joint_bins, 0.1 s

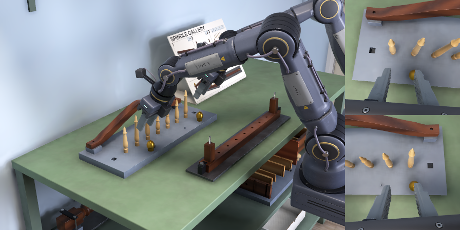R joints -50 47 -14 77 -29 47 49, 551 99 144, 49 4 -87, 8 -100 0, 36. L joints 17 19 0 90 -14 37 -14, 559 387 133, 50 0 -87, 0 -100 0, 36. Torso joints 465. Base. Camera -262 1312 725, 56 -72 -42, -79 -61 -1

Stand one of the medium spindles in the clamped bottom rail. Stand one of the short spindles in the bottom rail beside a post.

130 142 130 105 130 135 124 84 129 136 129 115 129 133 126 84 128 128 128 128
